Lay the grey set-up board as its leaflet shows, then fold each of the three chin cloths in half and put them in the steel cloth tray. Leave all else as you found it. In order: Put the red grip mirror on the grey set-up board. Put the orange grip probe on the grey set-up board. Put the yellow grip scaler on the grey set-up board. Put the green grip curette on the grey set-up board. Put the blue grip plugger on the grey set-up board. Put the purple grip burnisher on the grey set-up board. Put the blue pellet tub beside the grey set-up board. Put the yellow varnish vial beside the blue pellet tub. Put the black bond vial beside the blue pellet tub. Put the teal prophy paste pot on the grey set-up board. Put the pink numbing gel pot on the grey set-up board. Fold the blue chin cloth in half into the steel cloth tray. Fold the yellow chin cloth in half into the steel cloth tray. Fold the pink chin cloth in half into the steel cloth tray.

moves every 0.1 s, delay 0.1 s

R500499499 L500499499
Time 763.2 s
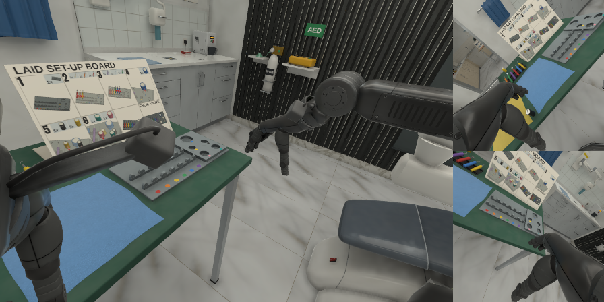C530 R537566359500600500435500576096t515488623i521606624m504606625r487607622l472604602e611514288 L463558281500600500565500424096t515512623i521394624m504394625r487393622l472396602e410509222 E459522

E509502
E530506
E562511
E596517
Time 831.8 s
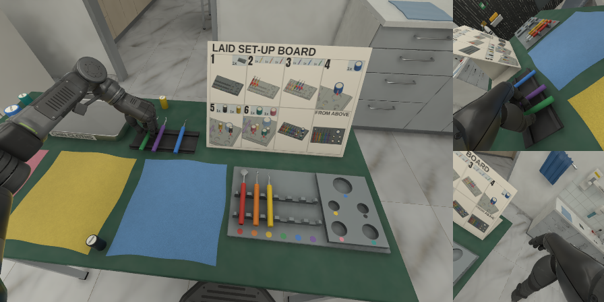C551 R626561316500600500510500599096t515488623i521606624m504606625r487607622l472604602e638532217 L440621364500600500401500511000t515464624i516443626m507456568r490460560l480461554e397574297 E506549

L500497500t502489496m500500497r500499498l500499498
L500494500
L499490500m500499498r499499499l500499499e497493499
L499488499
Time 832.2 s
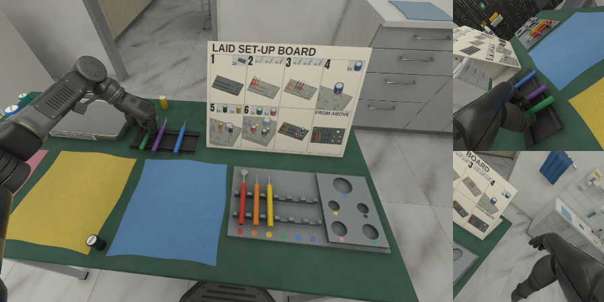C551 R626561316500600500510500599096t515488623i521606624m504606625r487607622l472604602e638532217 L440620364500600500401500511000t515465624i516443626m507456565r490459557l479460552e397574297 E506549

L500487498
L501489496m500500499r500499499l500499499
L500490494
L500493492
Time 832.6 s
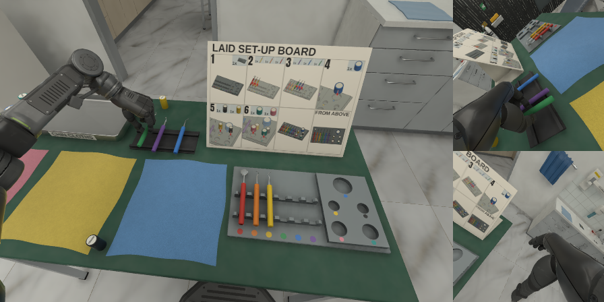C551 R626561316500600500510500599096t515488623i521606624m504606625r487607622l472604602e638532217 L440615364500600500401500511001t515465624i516443626m507455563r490458557l478459551e396571297 E506549

L500495492
L500496493
L500497495
hold
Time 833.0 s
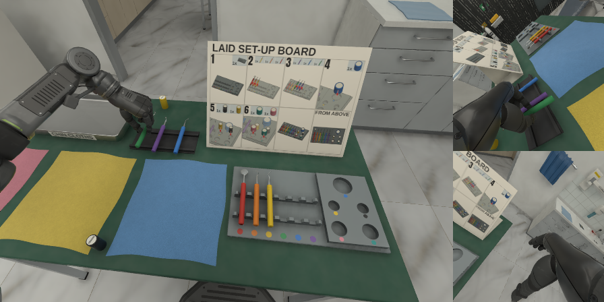C551 R626561316500600500510500599096t515488623i521606624m504606625r487607622l472604602e638532217 L440613361500600500401500511000t515465624i516443626m507455563r490458556l478459551e394571295 E506549

hold
hold
L503499495
L507499489
L514498480
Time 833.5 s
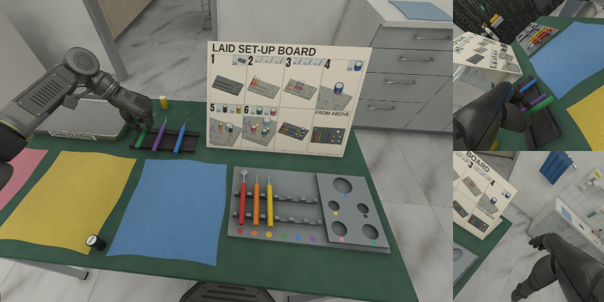C551 R626561316500600500510500599096t515488623i521606624m504606625r487607622l472604602e638532217 L441613360500600500401500511000t515465624i516443626m507455563r490458556l478459551e393571294 E506549

L520497472
L523497467
L525497466
L525497466
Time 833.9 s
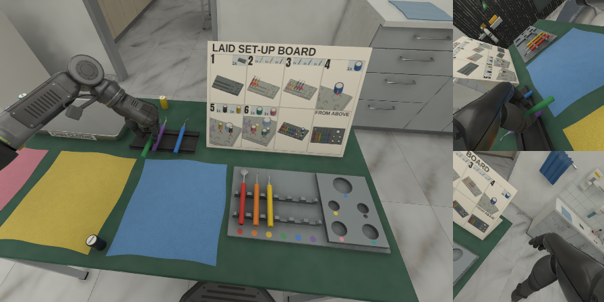C551 R626561316500600500510500599096t515488623i521606624m504606625r487607622l472604602e638532217 L448612349499600500401499511000t515465624i516443626m507455563r490458556l478459551e388572289 E506549

L525497467e491497490
L525498466
L524497467
L525498466
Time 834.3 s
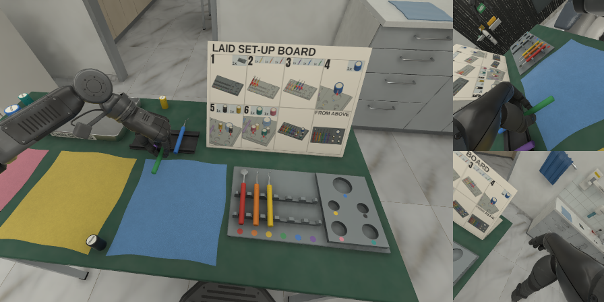C551 R626561316500600500510500599096t515488623i521606624m504606625r487607622l472604602e638532217 L459611335499600500401499511000t515465624i516443626m507455563r490458556l478459551e385571285 E506549

L525497468
L528498472
L533498478
L537499485
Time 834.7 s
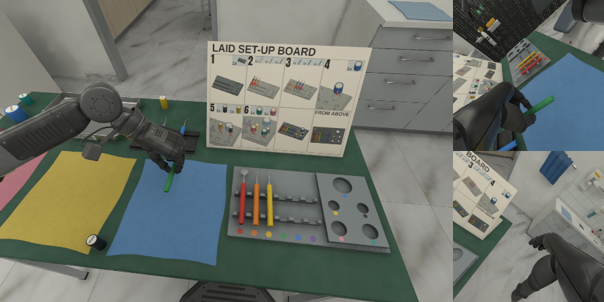C551 R626561316500600500510500599096t515488623i521606624m504606625r487607622l472604602e638532217 L470611322499600500401499511000t515465624i516443626m507455563r490458556l478459551e384572284 E506549

L539500489
L540501491
L541500491
L540499491
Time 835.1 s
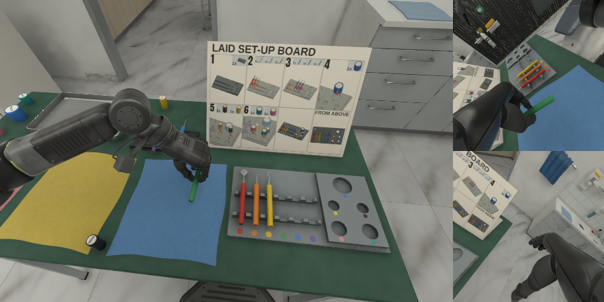C551 R626561316500600500510500599096t515488623i521606624m504606625r487607622l472604602e638532217 L486611317499600500401499511000t515465624i516443626m507455563r490458556l478459551e393577292 E506549

L540499491e530505522
L539500491
L540500490
L540500490
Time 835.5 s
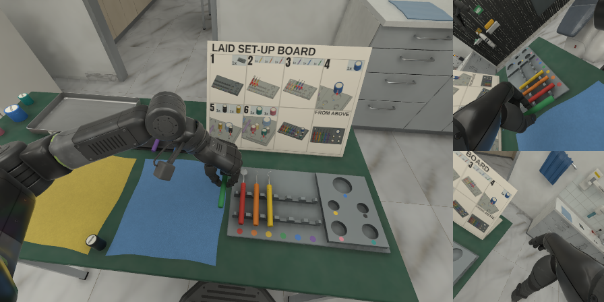C551 R626561316500600500510500599096t515488623i521606624m504606625r487607622l472604602e638532217 L503611313499600500401499512000t515465624i516443626m507455563r490458556l478459551e406579301 E506549

L540500491501499500500
L540500491
L540500490
L539500490500500499500
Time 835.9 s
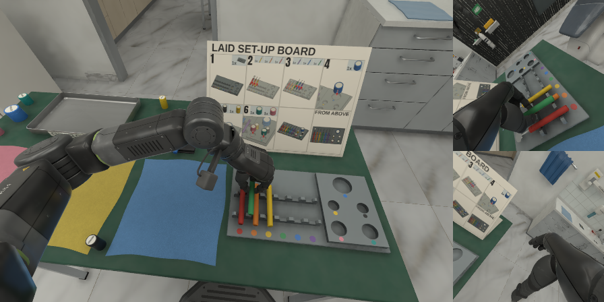C551 R626561316500600500510500599096t515488623i521606624m504606625r487607622l472604602e638532217 L520611309499600500401499511000t515465624i516443626m507455563r490458556l478459551e422582308 E506549

L537501491
L529504493
L520508495
L509509497
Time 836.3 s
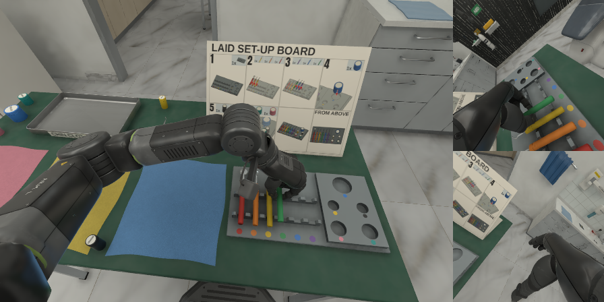C551 R626561316500600500510500599096t515488623i521606624m504606625r487607622l472604602e638532217 L536612305499600500401499511000t515465624i516443626m507455563r490458556l478459551e437583311 E506549

L502508499
L499505500
hold
hold
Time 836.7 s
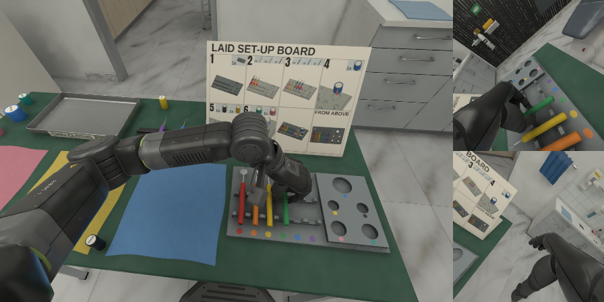C551 R626561316500600500510500599096t515488623i521606624m504606625r487607622l472604602e638532217 L538616305499600500401499511000t515465624i516443626m507455563r490458556l478459551e439585310 E506549

hold
L499500499
L498501499
L498504499500499500500
L498506499
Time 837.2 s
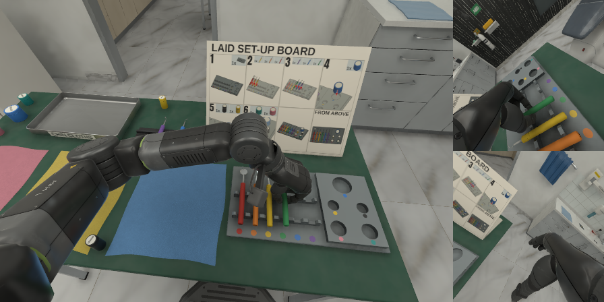C551 R626561316500600500510500599096t515488623i521606624m504606625r487607622l472604602e638532217 L538616304500600500401500511000t515465624i516443626m507455563r490458556l478459551e439586310 E506549

L498507499
L498505500
L499503500
L499502500
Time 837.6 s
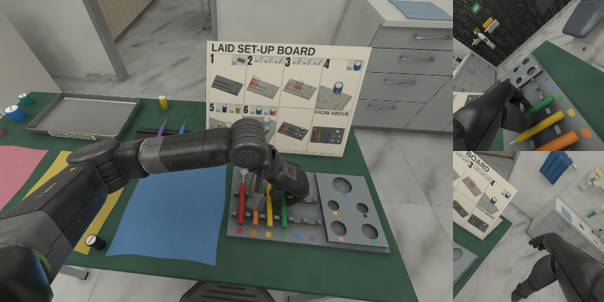C551 R626561316500600500510500599096t515488623i521606624m504606625r487607622l472604602e638532217 L538619304500600500400500510000t515465624i516443626m507455563r490458556l478459551e438587309 E506549

hold
hold
hold
Lt501494499i501506498
Lt500501500i500501500
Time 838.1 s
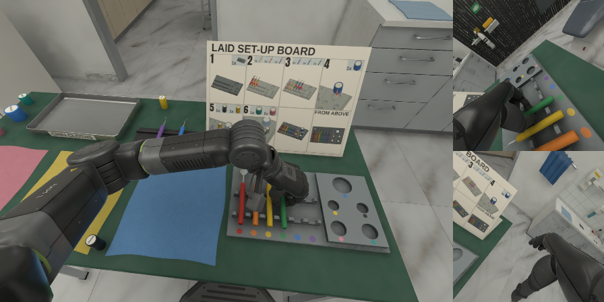C551 R626561316500600500510500599096t515488623i521606624m504606625r487607622l472604602e638532217 L538620304500600500400500510000t515465624i516443626m507455563r490458556l478459551e438587309 E506549

Li500499500
Lt500501500i500498500
Lt500501500i500498500
Lt500503500i499497500
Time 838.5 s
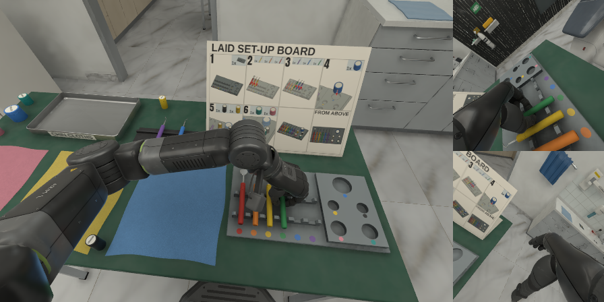C551 R626561316500600500510500599096t515488623i521606624m504606625r487607622l472604602e638532217 L538620304499600500400499510003t515467624i516442626m507455563r490458556l478459551e438587309 E506549

Lt500504500i499496500
Lt500502500i499496500m500500502r500502502l500501502
Lm500501507r500502506l500502505
Lm499500505
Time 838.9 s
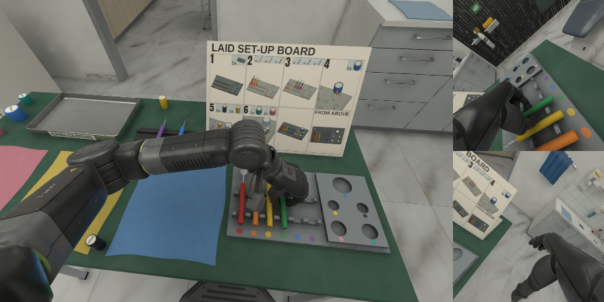C551 R626561316500600500510500599096t515488623i521606624m504606625r487607622l472604602e638532217 L538620304499600500400499510009t515470624i515438626m507455563r490458557l478459551e438587309 E506549

Lm499500503
Lm500502504r500500502l501500502
Lm500501504r500500502
Lm500501503r500500502l501500502
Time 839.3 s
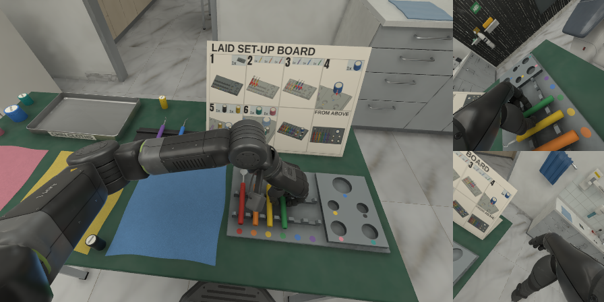C551 R626561316500600500510500599096t515488623i521606624m504606625r487607622l472604602e638532217 L538620304499600500400499510009t515470624i515436626m506457569r490460562l478461556e438587309 E506549

Lm500500502r500500502l500500502
L499496499m500499502r500500502
L499490499r500500502l500500502
L494483501
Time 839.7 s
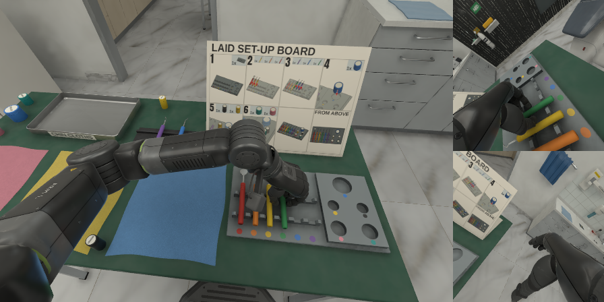C551 R626561316500600500510500599096t515488623i521606624m504606625r487607622l472604602e638532217 L538619304499600500400499510008t515470624i515436626m507457573r490460565l478461558e438587309 E506549

L483479505
L470482509
L459490512
L452496514
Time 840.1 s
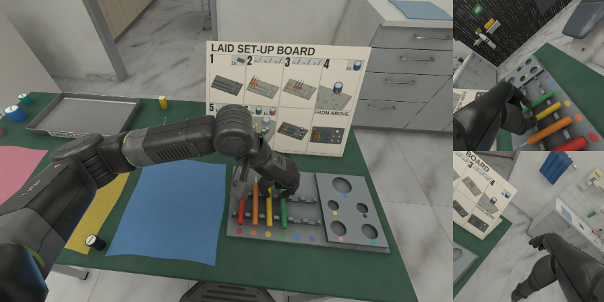C551 R626561316500600500510500599096t515488623i521606624m504606625r487607622l472604602e638532217 L529612307500600500400500510009t515470624i515436626m506457574r490460566l478461560e432584310 E506549

L450497514
L451498513e456490485
L451497514
L450497515
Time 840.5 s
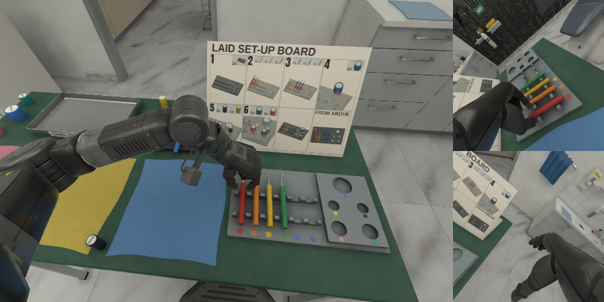C551 R626561316500600500510500599096t515488623i521606624m504606625r487607622l472604602e638532217 L509611313500600500400500510009t515470624i515436626m506457574r490460566l478461560e414581305 E506549

L451498515
L452498517
L454499521
L455500524
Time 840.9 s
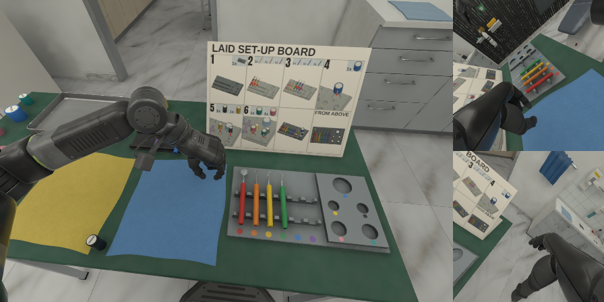C551 R626561316500600500510500599096t515488623i521606624m504606625r487607622l472604602e638532217 L490611320500600500400500510009t515470624i515436626m506457574r490460566l478461560e398577296 E506549

L455501526
L457501527
L462501529
L471500535
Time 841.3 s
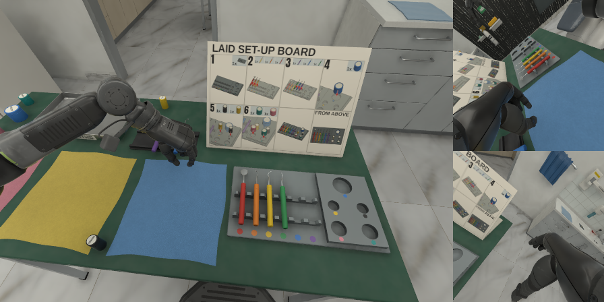C551 R626561316500600500510500599096t515488623i521606624m504606625r487607622l472604602e638532217 L472611331500600500400500510009t515470624i515436626m506457574r490460566l478461560e389574289 E506549

L484500543
L494500548500501500500
L498500551e528497528
L499502545e527495525
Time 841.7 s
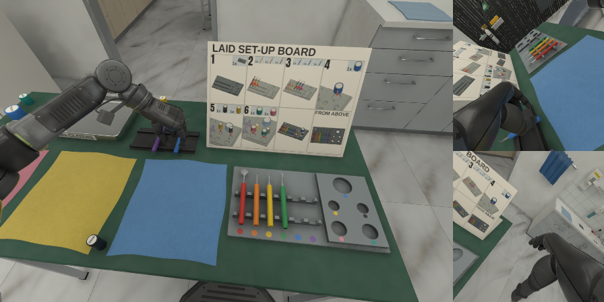C551 R626561316500600500510500599096t515488623i521606624m504606625r487607622l472604602e638532217 L466611349500600499401500511009t515470624i515436626m506457574r490460566l478461560e394574294 E506549

L499506534
L499509519
L499510508
L499508501500500500500
